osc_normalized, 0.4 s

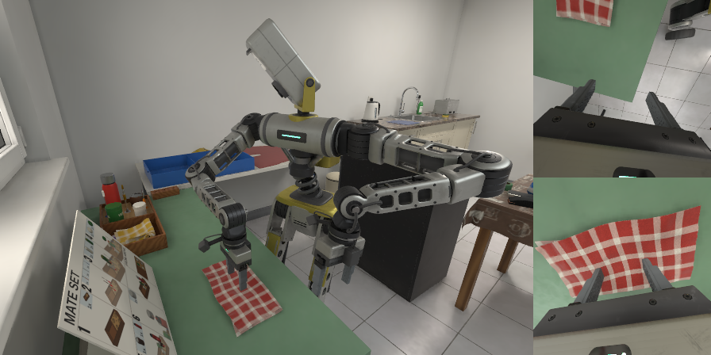R 410 18 42, 0 0 -100, -31 -95 0, 69. L 353 290 136, 14 -5 -99, -93 33 -14, 90. Base. Camera 833 481 592, -73 -59 -35, -63 78 -1

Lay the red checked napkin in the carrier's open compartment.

[0.007, 0.006, -0.119, -0.002, -0.001, -0.005, -0.25, -0.004, 0.022, 0.007, -0.002, 0.008, -0.001, -0.63, 0.000, 0.000, 0.000]
